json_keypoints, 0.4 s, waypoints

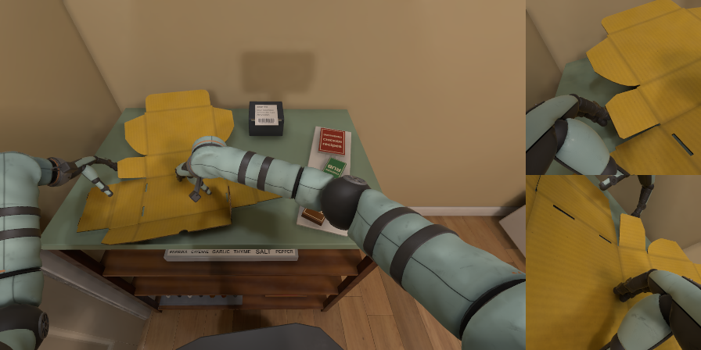R 550 129 12, 14 -6 -99, 59 81 3, 81, tips 13 -11 103, 18 90 104, 3 89 105. L 570 342 42, 0 -48 -88, -99 -10 5, 81, tips 13 11 103, 16 -89 104, 4 -90 105. Base. Camera 120 -10 536, 64 -9 -76, -12 -99 1
{"right": {"points": [533.4, 136.4, 130.8, 519.9, 88.0, 10.7, 579.3, 169.2, 13.6], "thumb": [12.5, -11.5, 102.8], "index": [17.9, 89.5, 104.1], "middle": [3.4, 89.4, 105.3]}, "left": {"points": [569.7, 399.5, 147.4, 519.5, 336.9, 45.0, 619.5, 346.6, 39.5], "thumb": [12.8, 10.8, 103.2], "index": [16.0, -89.5, 103.5], "middle": [3.9, -89.8, 105.0]}, "base": [0.0, 0.0, 0.000]}

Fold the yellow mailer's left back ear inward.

{"right": {"points": [534.6, 136.5, 121.0, 521.8, 90.0, 1.6, 576.6, 165.6, 2.8], "thumb": [16.6, -6.5, 103.8], "index": [18.0, 89.7, 103.6], "middle": [5.9, 91.1, 105.7]}, "left": {"points": [563.9, 358.5, 177.5, 511.1, 315.2, 66.8, 611.7, 316.0, 64.2], "thumb": [12.9, 10.9, 103.3], "index": [19.6, -87.4, 103.6], "middle": [3.8, -89.9, 105.0]}, "base": [0.1, 0.1, 0.000]}
